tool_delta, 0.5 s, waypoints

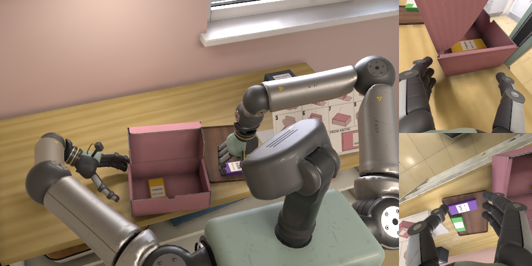R 149 941 913, -4 99 15, -100 -3 -3, 66, tips 0 -43 145, 23 41 147, 0 41 147, -23 41 147. L -216 1013 902, 84 53 -10, -11 0 -99, 123, tips 0 71 145, 23 -70 147, 0 -70 146, -23 -69 146. Base. Camera 1920, 2 67 75, 100 -3 0

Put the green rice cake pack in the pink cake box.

R343461548503509488501t500501500i500499500m500499500r500499500 L500499500500500500501t500501500i500500500m500500500r500500500 B500500500
